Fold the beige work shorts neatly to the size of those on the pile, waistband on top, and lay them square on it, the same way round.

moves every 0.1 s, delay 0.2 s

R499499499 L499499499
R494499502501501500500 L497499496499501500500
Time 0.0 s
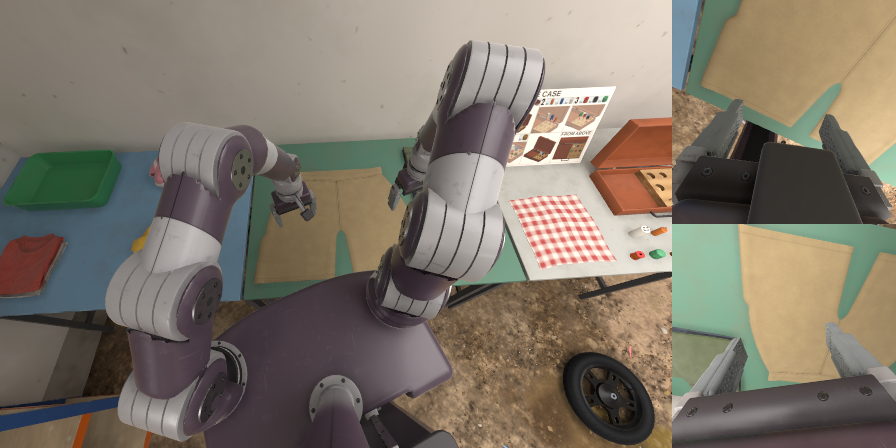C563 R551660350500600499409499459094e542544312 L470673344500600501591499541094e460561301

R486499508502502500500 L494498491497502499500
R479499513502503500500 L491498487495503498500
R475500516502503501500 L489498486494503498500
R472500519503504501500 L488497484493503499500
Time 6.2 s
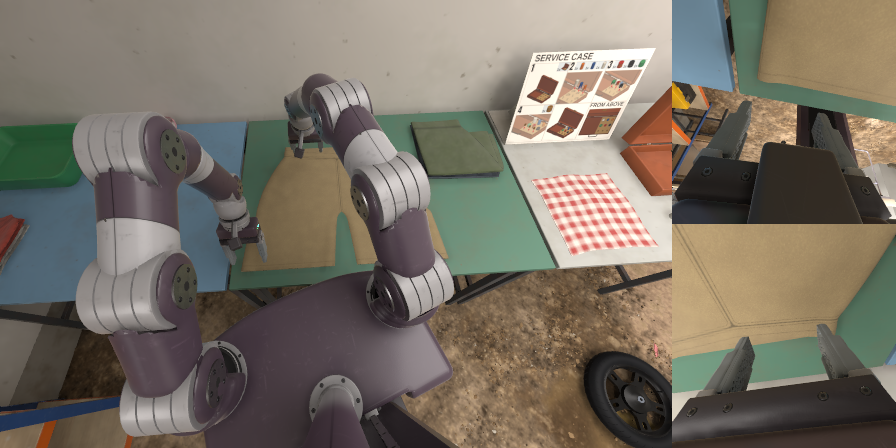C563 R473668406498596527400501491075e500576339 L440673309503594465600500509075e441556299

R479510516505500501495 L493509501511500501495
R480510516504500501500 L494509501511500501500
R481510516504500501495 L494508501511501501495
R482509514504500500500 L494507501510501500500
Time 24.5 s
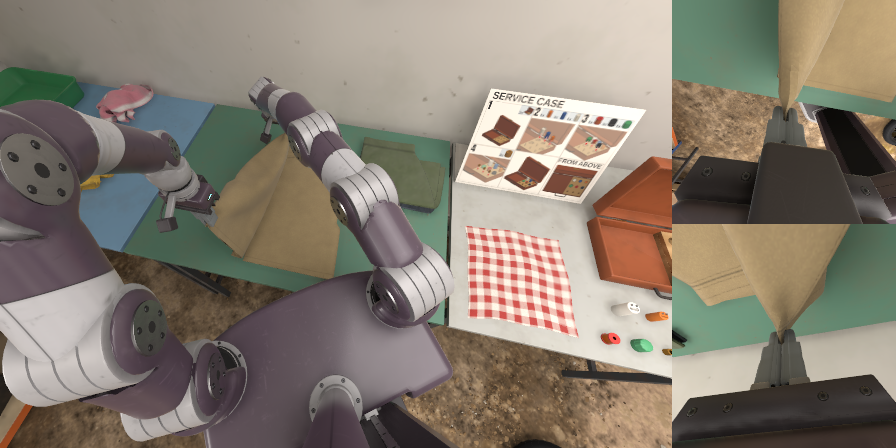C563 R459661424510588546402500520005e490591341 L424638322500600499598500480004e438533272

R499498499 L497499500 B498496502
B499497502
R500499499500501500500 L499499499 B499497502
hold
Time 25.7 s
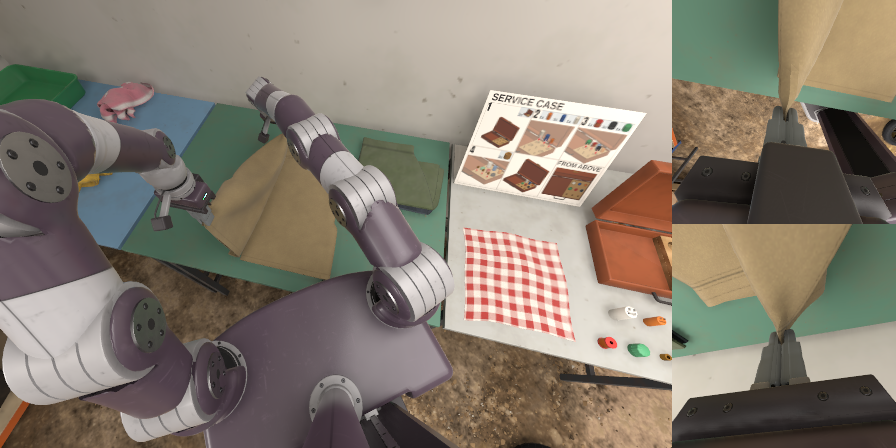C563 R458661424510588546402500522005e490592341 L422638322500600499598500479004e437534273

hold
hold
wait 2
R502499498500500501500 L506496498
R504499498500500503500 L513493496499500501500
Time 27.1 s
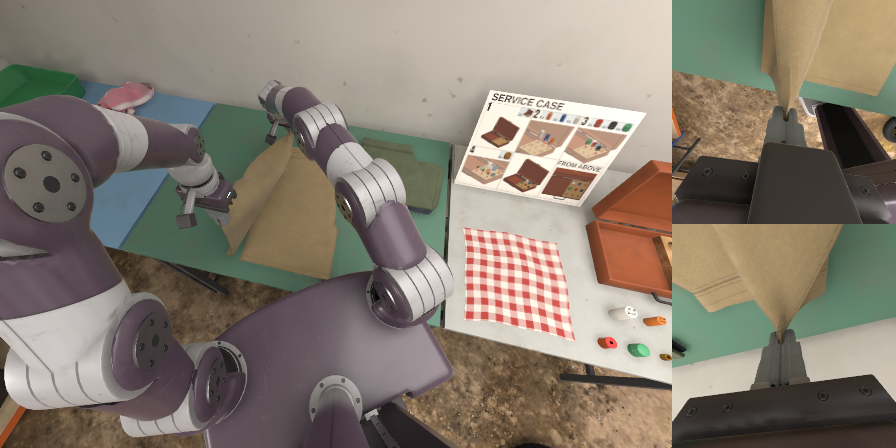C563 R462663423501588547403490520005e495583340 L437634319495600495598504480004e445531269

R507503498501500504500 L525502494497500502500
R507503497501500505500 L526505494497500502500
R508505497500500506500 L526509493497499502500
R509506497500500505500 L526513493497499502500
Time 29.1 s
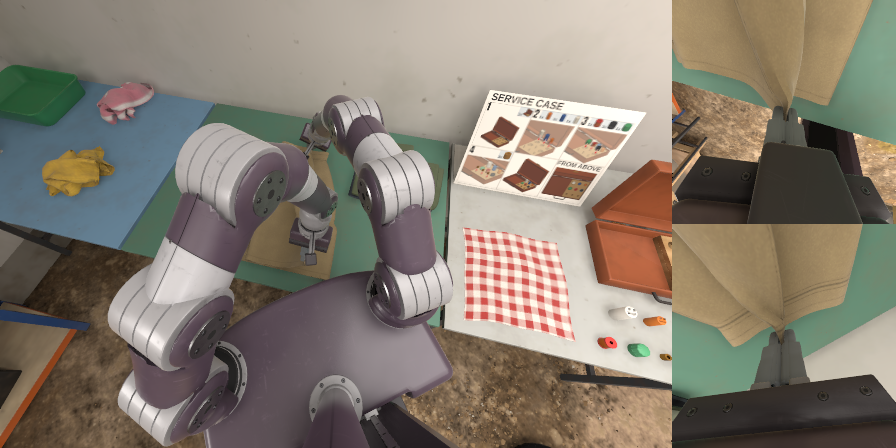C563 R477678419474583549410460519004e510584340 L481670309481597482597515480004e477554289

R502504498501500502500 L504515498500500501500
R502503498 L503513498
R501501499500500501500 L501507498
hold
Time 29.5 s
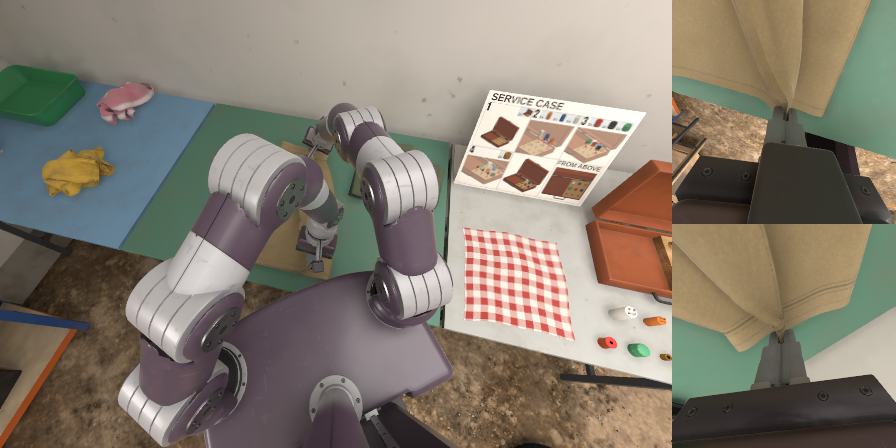C563 R478681418471582549411458519004e512588339 L484677308479596482596517480004e480560292

hold
hold
hold
hold
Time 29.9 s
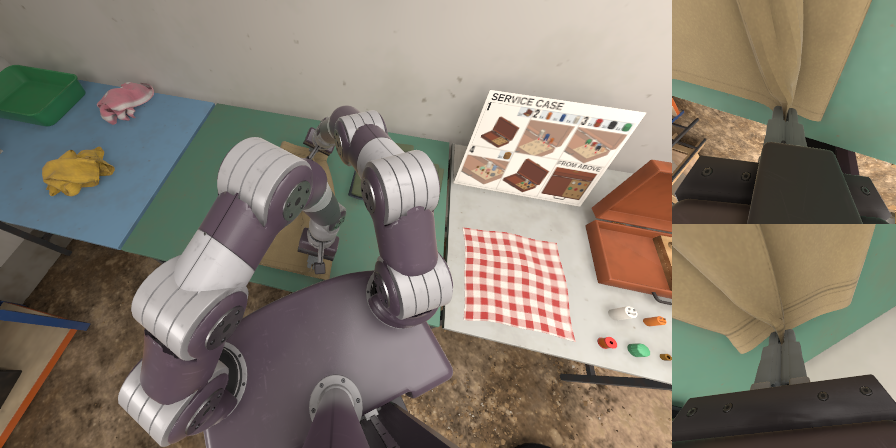C563 R478681418471582549411458519004e512588339 L484678308479596483596517480004e480560292

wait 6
R501500499 L500502498
R502502499500500499500 L501505498
R503504498500500498500 L502507498500500499500
R503504498500500498500 L502507497
R503505498500500498500 L502507497500500498500
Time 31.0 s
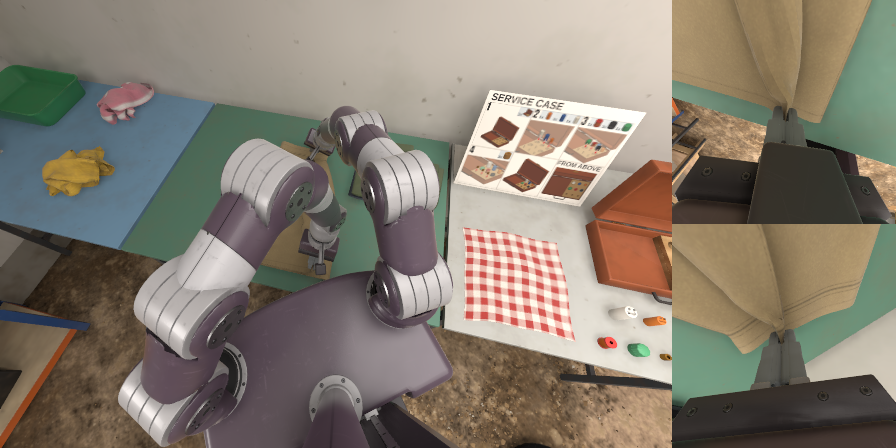C563 R479682418472583549411459519004e512588340 L484681308480596483596517480004e481562293

R503505498500500498500 L503508498
R503503499500500498500 L502507498500500499500
R504503499499500498511 L502505498500500498511
R506501498498500494500 L504502498500500497500
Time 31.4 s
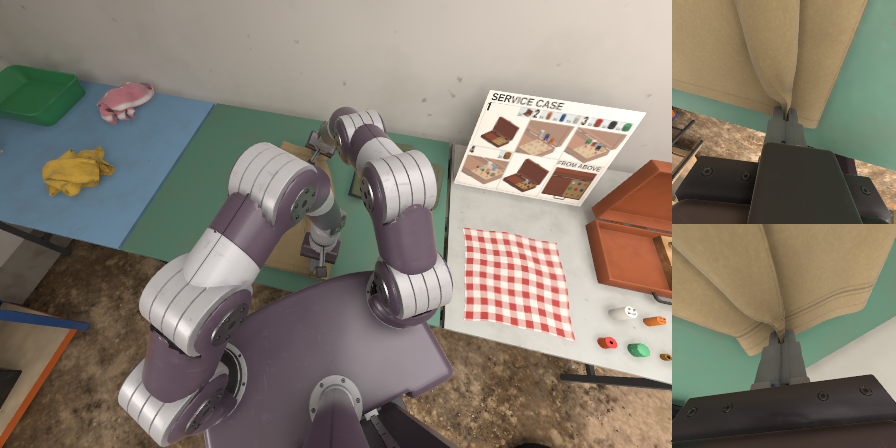C563 R481685418475584549410462518004e511589341 L485684307481597482597515480004e482564294

R507499497498500491520 L506500497499500496516
R507498496498501490500 L507498497499500496500
R507497497498501491515 L507498498500500496515
R508496498499500491500 L507498497499500495500
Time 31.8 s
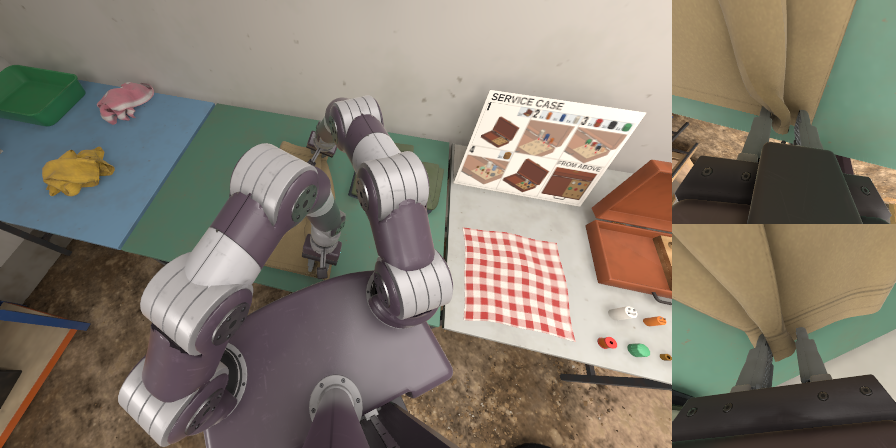C563 R484685417485588546405474520043e508583345 L489685307487597481597509479043e482564294

R509496498499500490511 L508498497499500495511
R508496498498501490500 L505499498499499497500
R506496499498501491500
R504498499499500493500 L500499499500500499500
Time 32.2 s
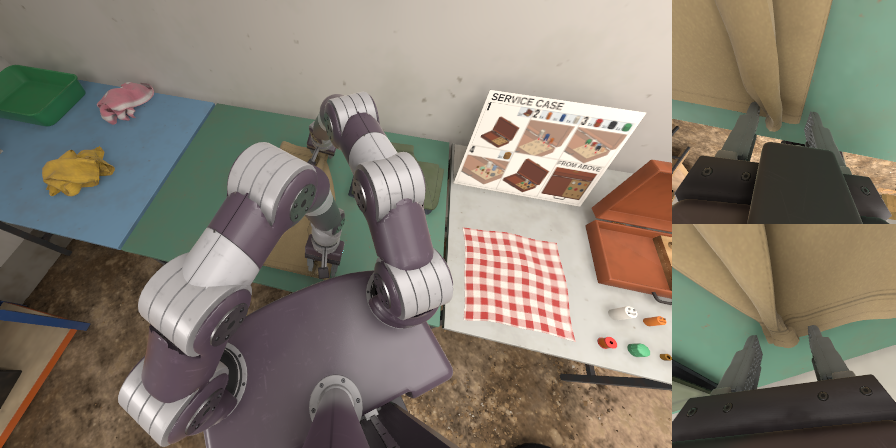C563 R487684417496590544403486520056e507583345 L491684306492598480598504480056e481564294

hold
hold
L499500498
R499500498500500498500 L495501498496500501500
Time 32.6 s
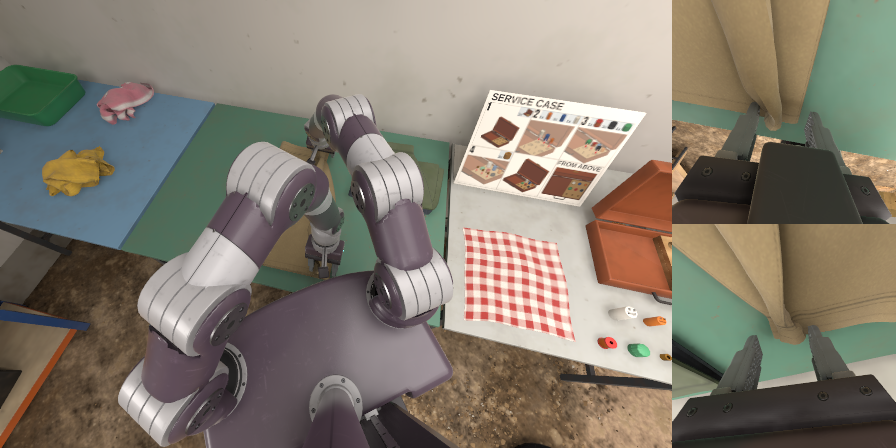C563 R488684417502590543402493520056e506584344 L491684306493598480598503480056e481564294

R499503497499500496500 L493502499493500502500
R500504496499500495500 L497503499494500501500
R501502496500500495500 L502503497495500501500
R504500496 L505501497496500501500
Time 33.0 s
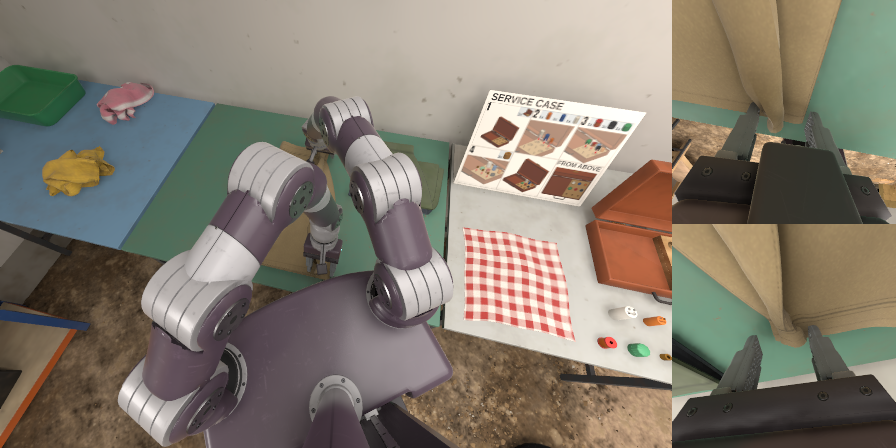C563 R488686416506591542402498520056e504585344 L490685306492596473598503480056e481567296

R506498497 L505500497497500501500
R507498497 L504499498498500500500
R506498497 L505499498498500500500
R506498498 L505499498498499501500
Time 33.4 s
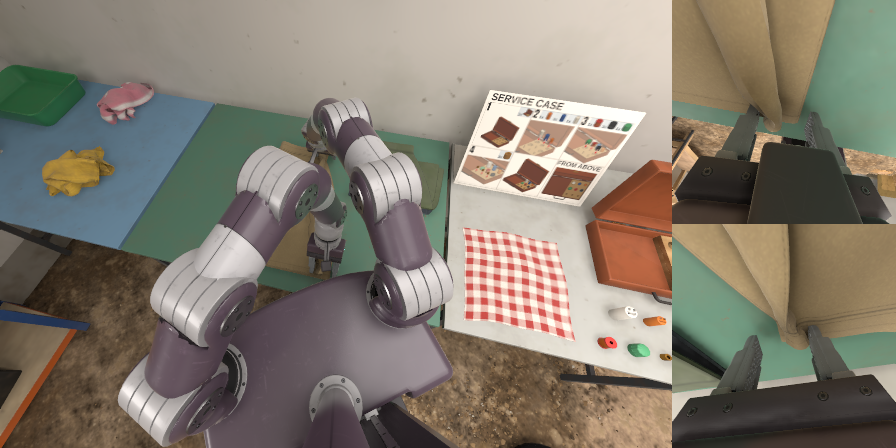C563 R490686415508590542402500520056e505585344 L492686305491594468598503479056e482569297

R507499497 L505498498497499501500
R507499497 L506499498497500500500
R506498498 L505500497498500500496
R506498498 L505499497498500500500
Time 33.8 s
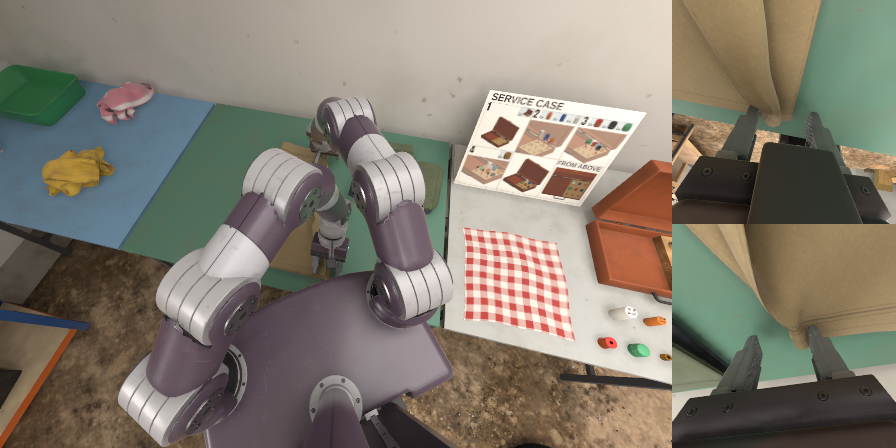C563 R493686414508590542402500520056e506584344 L494686305490593464598503480056e483571298

R507499497 L506499498499500500495
R507499497 L506499498499500500500
R506499497 L507499498499500500496
R506499497 L507500498499500500500
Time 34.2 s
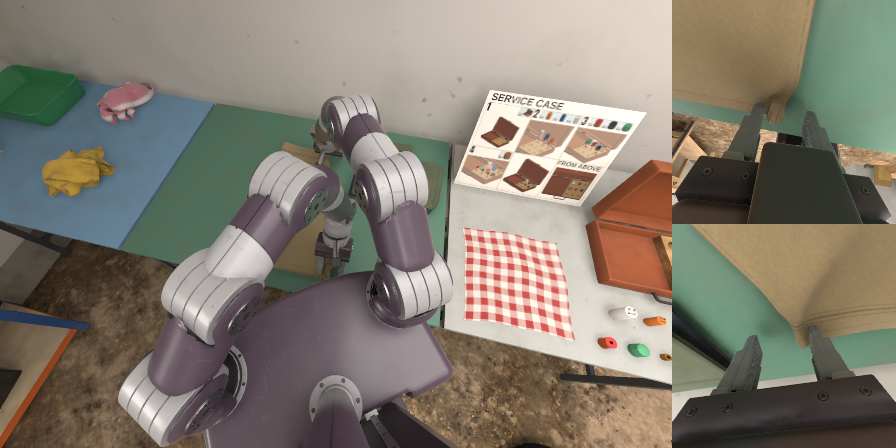C563 R496685414508590542402500520056e508583343 L497685304490592461598503480048e485572297

R507499497e503496503 L507500498499500500496e502503499
R507499497 L507500497499500500500
R506499498 L507500498499500501500
R504499498
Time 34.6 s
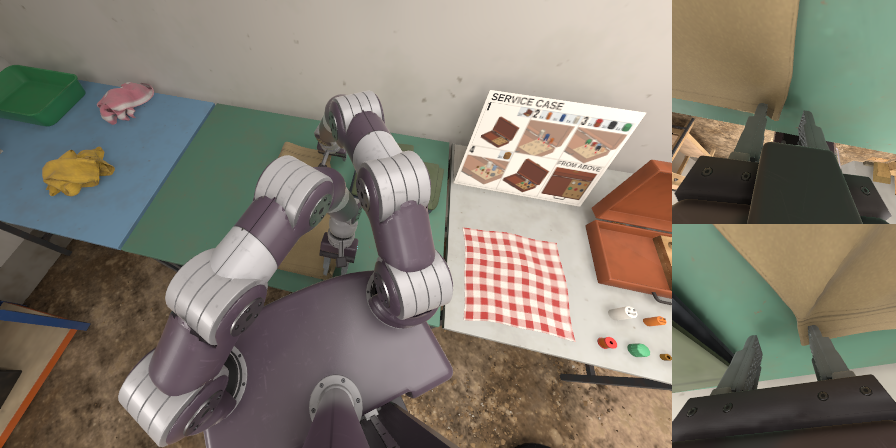C563 R500686413508591542402500520056e510581344 L501686304489591460598503480040e487574297

hold
hold
R499499499
hold
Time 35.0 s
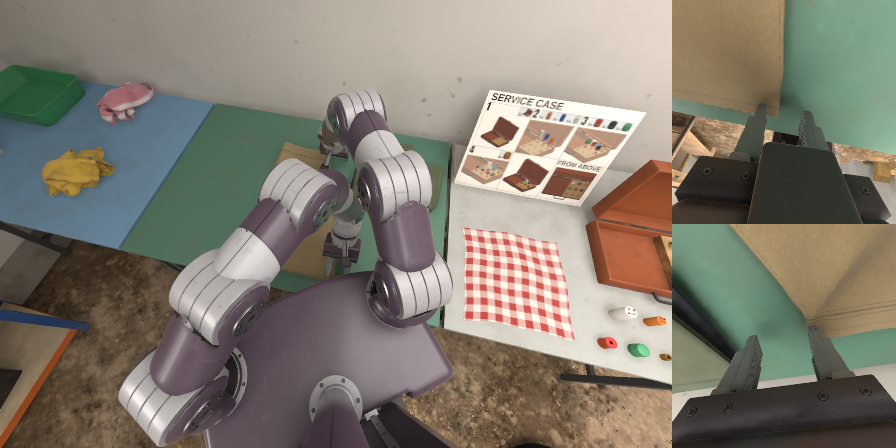C563 R501686413508590542402500520056e510581344 L501686304488591459598503480040e488575297

hold
R501488498499500500500 L499488499500500498500
R502477497 L499478500501500497500
R501475495498499500500 L498476501501501497500
R501477494498497499500 L496478502501503497500
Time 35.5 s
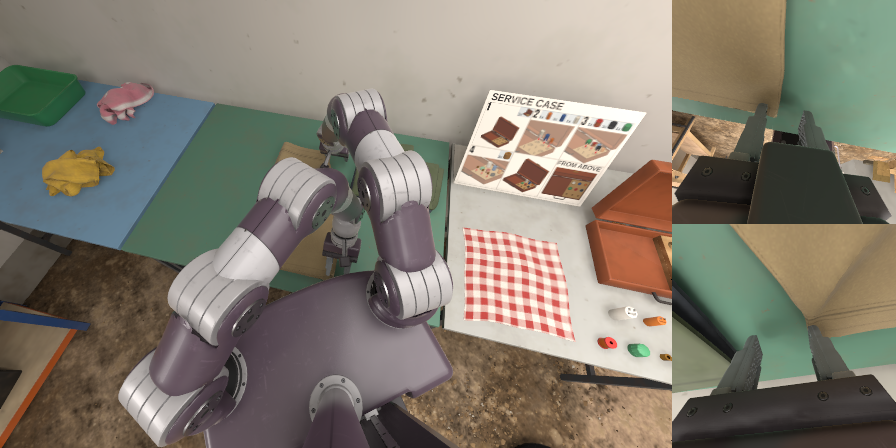C563 R501682413508591541402500520056e511577343 L501683304490591460598501480040e486570295

R501481492497493498500 L493480506502507496500
R500483490496490497504 L490482508502510496504
R499483488495488497500 L487484510502512496500
R499484484495487497505 L484484513503513496504
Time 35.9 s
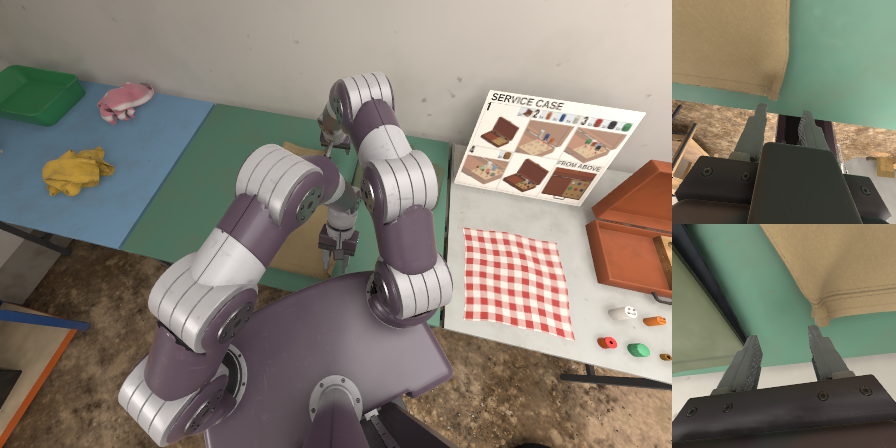C563 R501672410507592538401503510060e512569341 L498672306492593463595496470044e482562293

R500484482495487496500 L481484515503514495500
R500485480494486496505 L479485517503514495505
R500487478494486496500 L476487520503514495500
R500489476494485496505 L474488522504515495504
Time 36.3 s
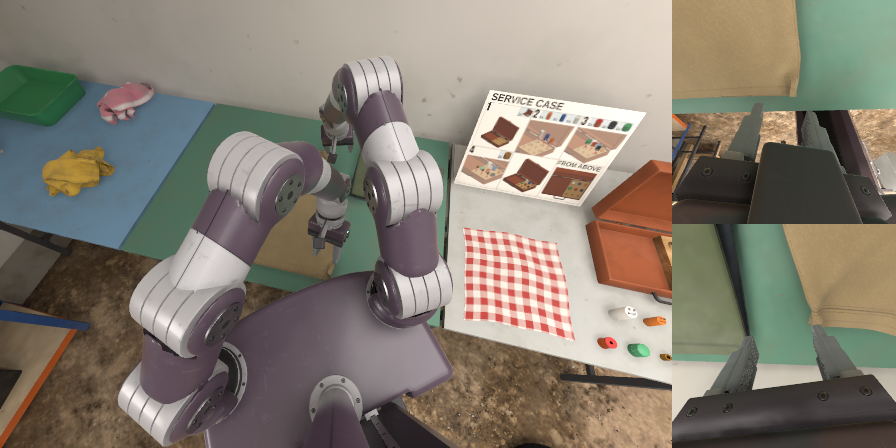C563 R502666403504595532401508489070e513561337 L490666314493595469586491451053e475557293

R499490475494485496500 L474490523504515494500
R500491475494485496505 L474492522504515494505
R500493475494484496500 L474494522504516495500
R499496475494484496500 L475496522504516495504
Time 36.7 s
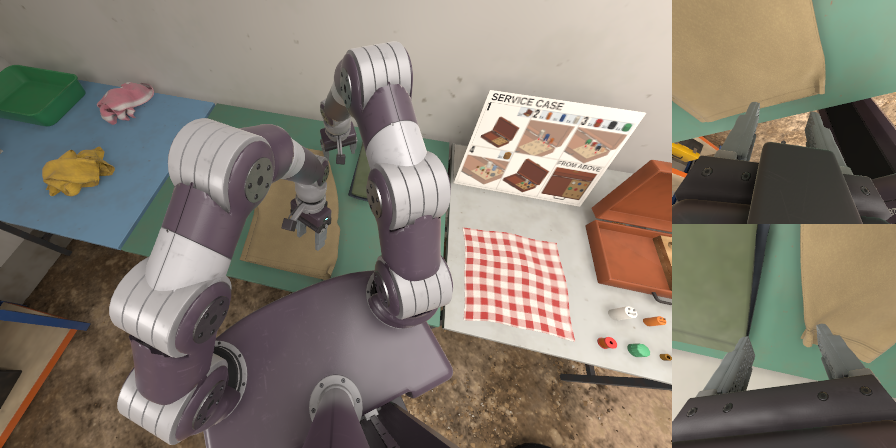C563 R502661392504597525407512465080e514554332 L479661324495597476572487431062e466553294

R498497475495484497500 L477497521504516496500
R497498476495484499500 L477498520504517498505
R496498476495483499500 L477498519504517498500
R495498476496483499500 L478498519504516498504
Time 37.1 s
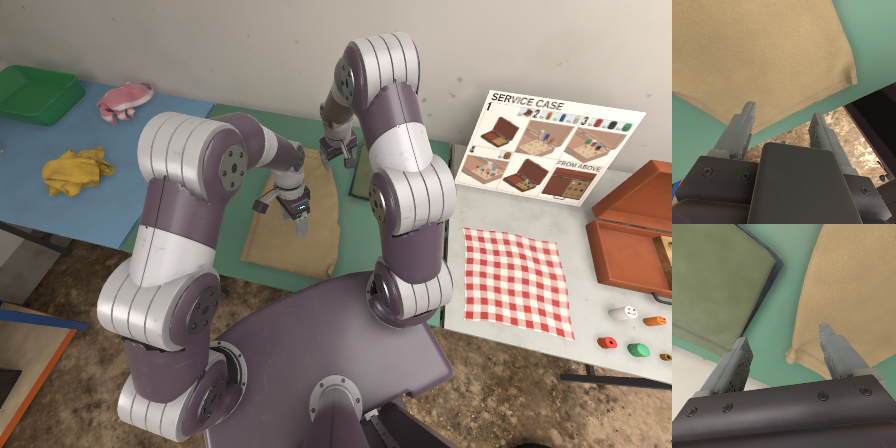C563 R502660382502598518419512442080e515549328 L468660334496598483551487415071e460554296

R494499475496484499500 L478498519503516498500
R493499475496484499500 L479498520503516498505
R492498476496485499500 L480499519504516498500
R492498477496485499500 L480499517504515498500
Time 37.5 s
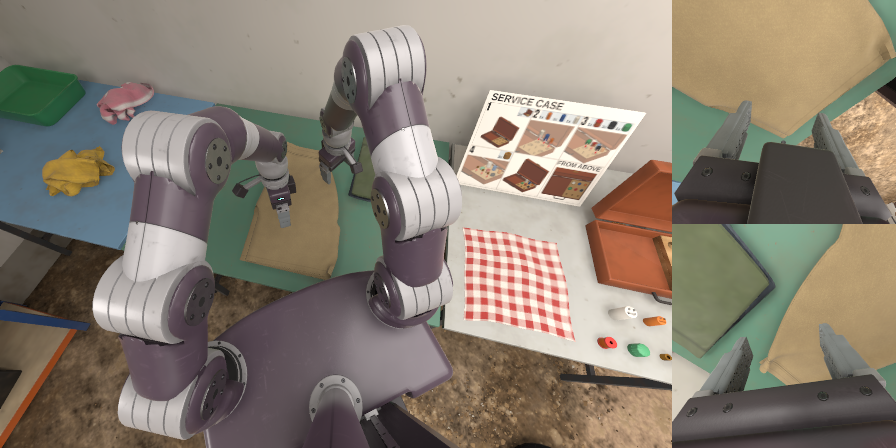C563 R500660371500599513437510423080e514546324 L458660343496599488527490404080e454555299

R492499477496486499500 L481499517504514498500
R492499477496487499500 L482499517503513498500
R492499479496487499500 L483499516503513498500
R493499480496488500500 L484499514503512498500
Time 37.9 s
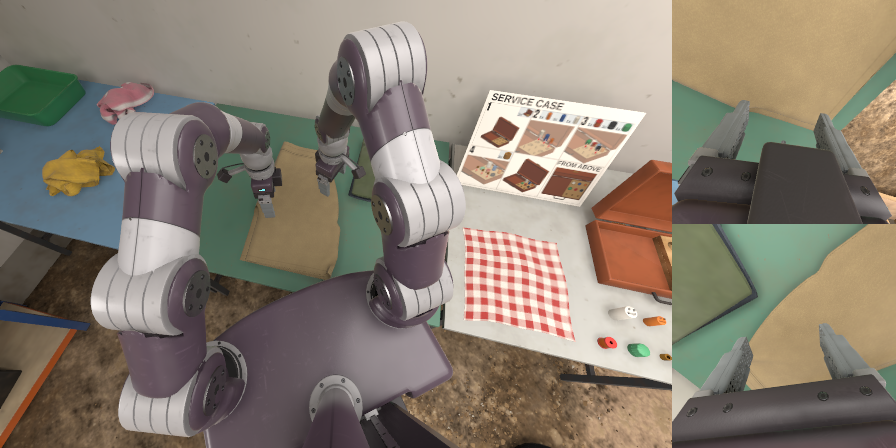C563 R496659361500600507456506410080e513544321 L450659351497600494505494400080e449557301

R493499480497489500500 L486499513503511498500
R493499482497490499500 L488499512503510499500
R494499484498491499500 L488499510502509499500
R495499486498492500500 L490499509502508499500
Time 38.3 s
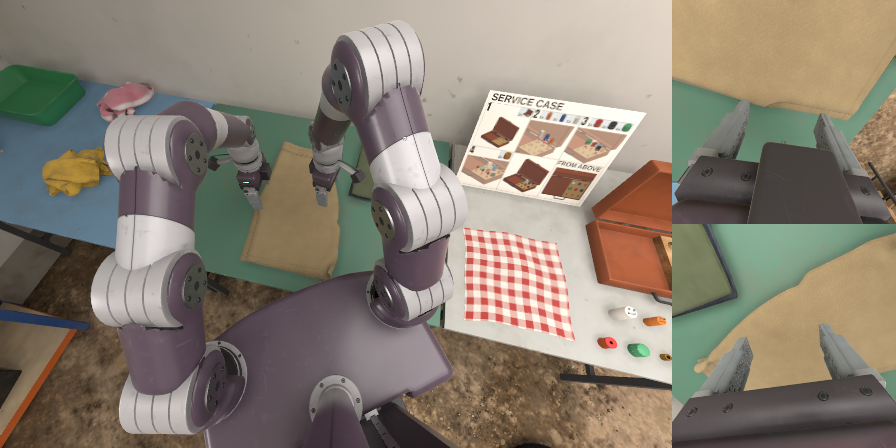C563 R494659354500600503471502404080e511543318 L444659357500600498489498401080e445560303

R497499491 L494499505
L498499501501501500500
R500499499500500500500
hold
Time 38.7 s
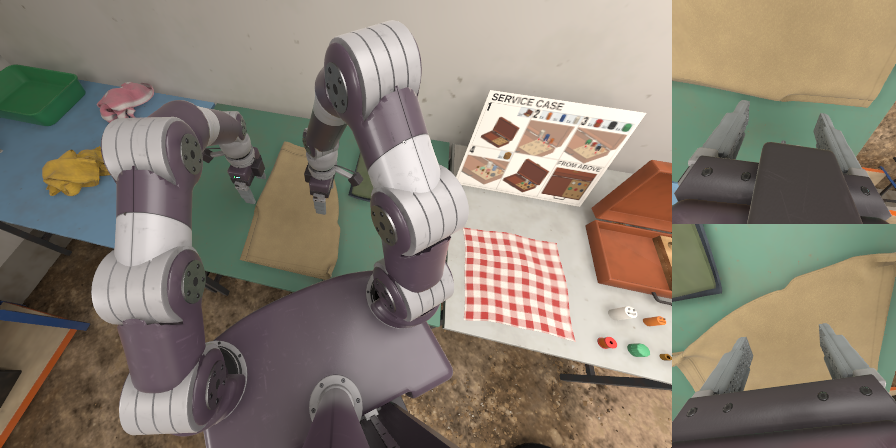C563 R492659349500600500479500402080e511542316 L440659360500600500480500402080e443561304

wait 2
R499500500500499500500 L499499498 B500500498
R498500499 L498499497500499500500 B500500496
R497499498500499500500 L497499497 B501500495
R496499498 L496499497500499500500 B501501495
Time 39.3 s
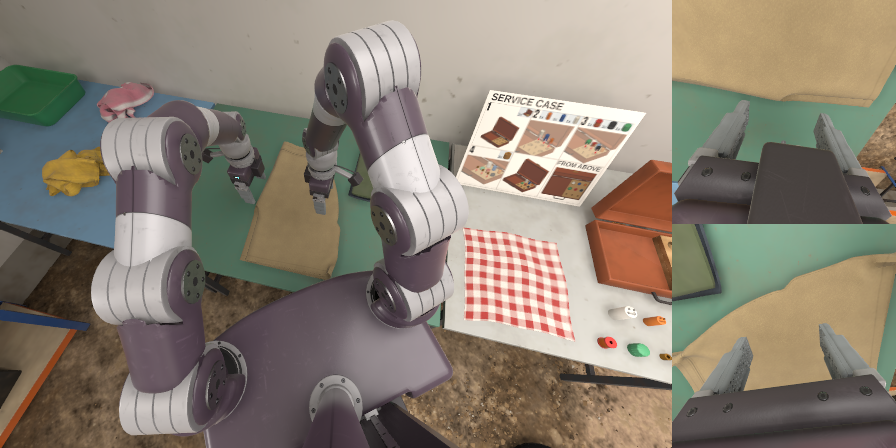C563 R492659350500600500480500402080e510542316 L440659360500600500480500402080e443561304

R495499499500499500500 L494499496500498500500 B501501494
R494499498500498500500 L493499495 B500501492
R494499498500498500500 L493499494500498500500 B501500490
R494499498500498500500 L493499493500498500500 B501500489
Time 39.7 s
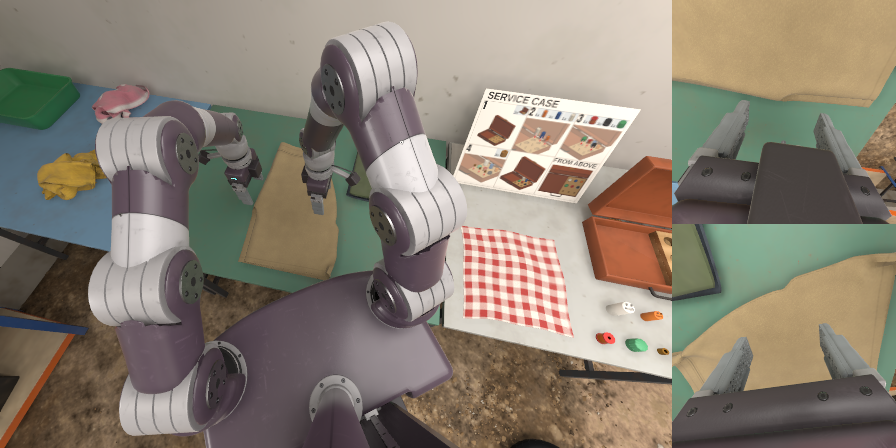C563 R489659349500600500483500402080e509543316 L438659358500600500482500402080e442560303

R493499498500498500500 L493499494500498500500 B501501488
R492499498500497500500 L492499494500497500500 B501501487
R491499497500497500500 L490499492500497500500 B501501487
R491499497500497501500 L490499491500497500500 B501501486
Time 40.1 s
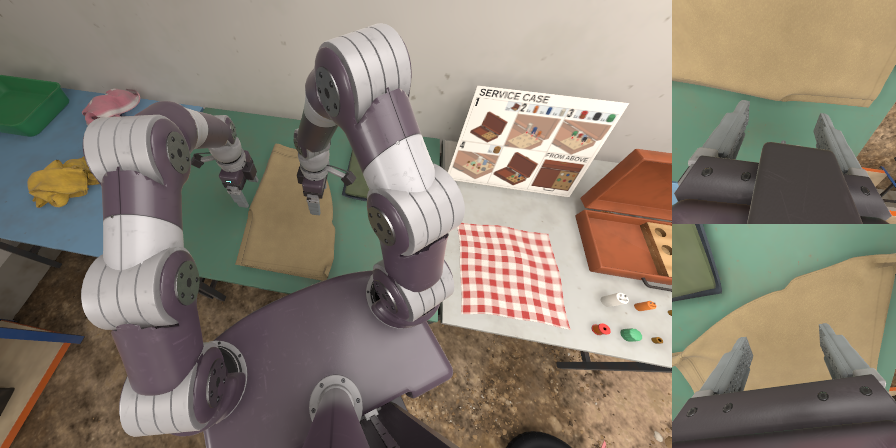C563 R487659349500600500485500401080e507543316 L434659356500600500485500401080e440558302

R490499497501497501500 L490499491500497500500 B502501484
R489499497501497500500 L489499491500497500500 B502502483
R489500497500496500500 L488500491500497500500 B502502482
R488499496500496500500 L488500489500496500500 B502501481
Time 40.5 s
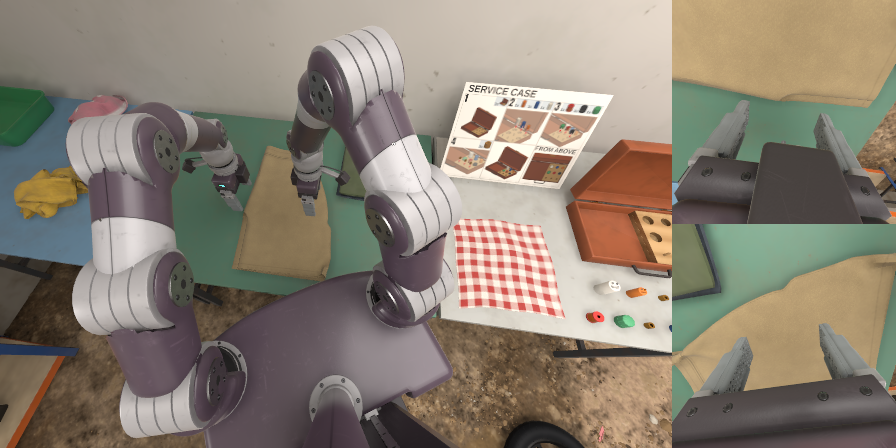C563 R482659348500600500491500400080e505543315 L429659353501600500491500400080e437557300

R488499496500496500500 L488498489500496500500 B502501481
R489499496500496500500 L488499488500496500500 B502502480
R488499495500496500500 L487499487500496501500 B502502479
R486499495500496500500 L487499487500496501500 B502501479
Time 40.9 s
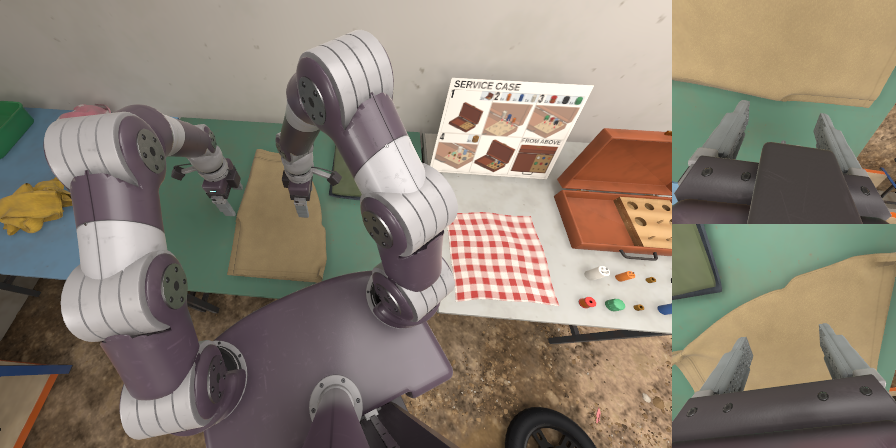C563 R477659347500600500496500400080e502544314 L425659348501600501496501400080e434554298

R487499495500496501500 L487499487500496500500 B502501478
R487499494500495501500 L487499486499495500500 B502502477
R487499494500495500500 L487499486499495500500 B502502477
R486499494500495500500 L487499485500495500500 B502502477
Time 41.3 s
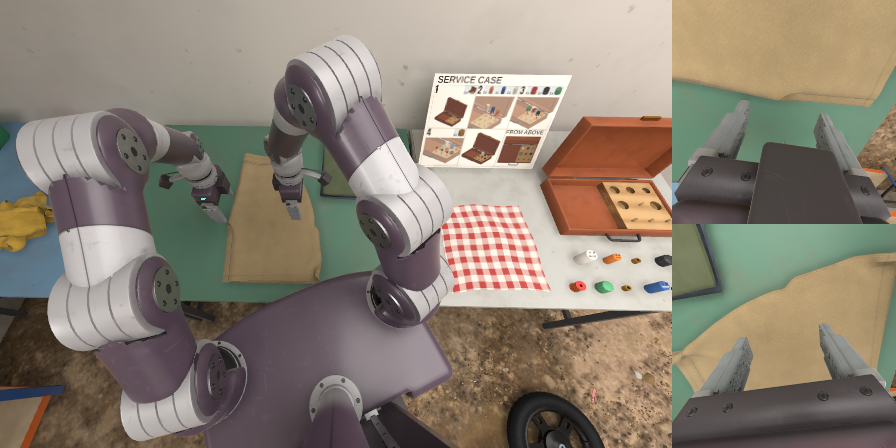C563 R471659345500600500503500400080e499545313 L419659343501600501503501400080e431552295

R486499493500496500500 L487499485500495500500 B502502476
R487500493500496500500 L488499484500496500500 B502501476
R487500493500495501500 L488499484500496501500 B502501476
R487499493500495501500 L488499484500495501500e493495494 B503502476
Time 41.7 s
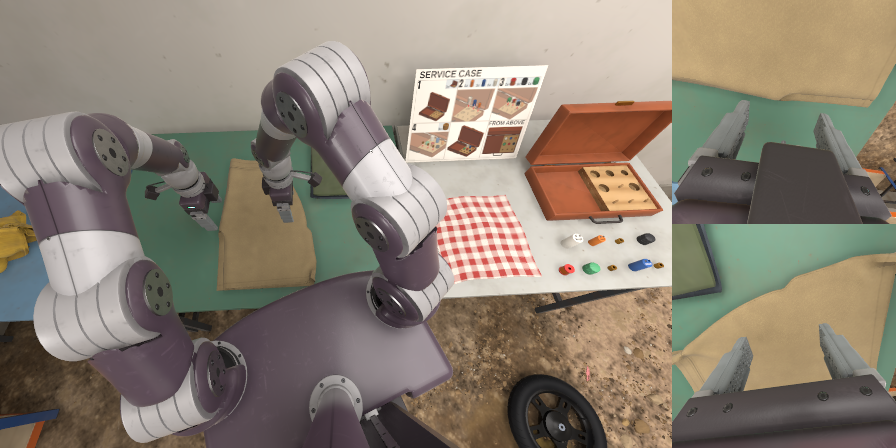C563 R465659342501600500510500400080e496546312 L413659337501600500510500401080e428550292

R487499492500495500500 L488499484500495500500 B503502476
R486499492500495500500 L488500483499495500500 B502502476
R487499492500495500500 L489500483499495500500 B502502476
R488499491500495501500 L490498483500495500500 B502502476
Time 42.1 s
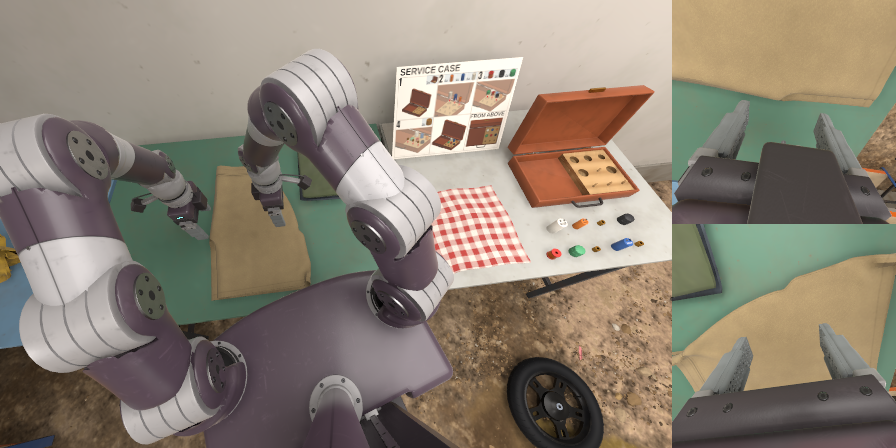C563 R459660339500600500518500402080e493547310 L407660329501600500518500402080e425549288

R488499491500495501500 L490499483500495500500 B502502476
R488499492500496500500 L490499483500496500500 B502502476
R488499492500496500500 L491499483500496500500 B503501477
R489499491500495500500 L491499483500495501500 B503501478
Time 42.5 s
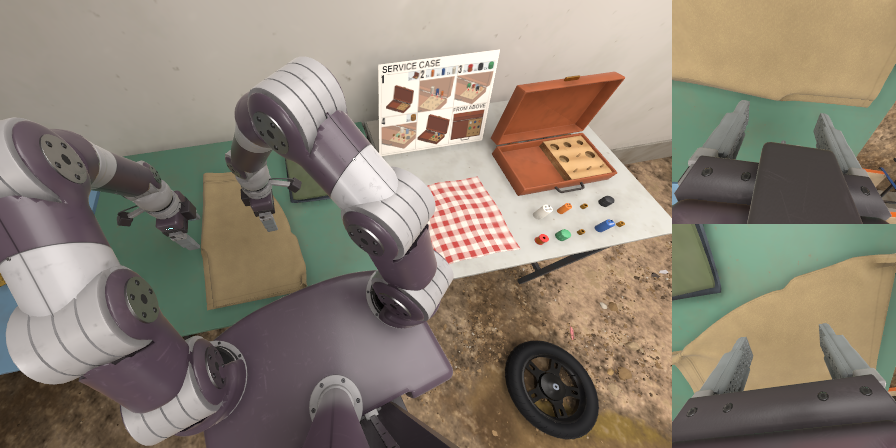C563 R452660335500600500526500403080e489548308 L401660321501600501526500403080e421547284

R490499491500495500500 L492499484500495501500 B502502478
R490499492500496501500 L493499484499496500500 B502502478
R490499491500496501500 L493499484499496500500 B502501479
R491499491500496500500 L493499485500496500500 B502501480
